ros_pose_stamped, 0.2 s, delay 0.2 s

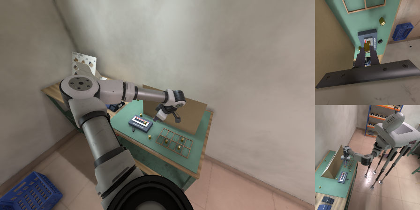R 676 -67 971, 28 42 -86, -83 55 0, 15. Base. Head -9 43. Camera 252 -13 1479, 72 -11 -68, -15 -99 0
pose: {position: {x: 0.6759, y: -0.0668, z: 0.9714}, orientation: {x: -0.456, y: 0.850, z: 0.125, w: 0.232}}
gripper: {position: 0.0150}
base: {forward: 0.0000, left: 0.0000, turn_left: 0.000}
head: {pan: -0.150, tilt: 0.749}

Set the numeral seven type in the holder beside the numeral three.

pose: {position: {x: 0.7355, y: 0.0114, z: 0.9439}, orientation: {x: -0.429, y: 0.863, z: 0.120, w: 0.239}}
gripper: {position: 0.0076}
base: {forward: -0.0001, left: -0.0002, turn_left: 0.000}
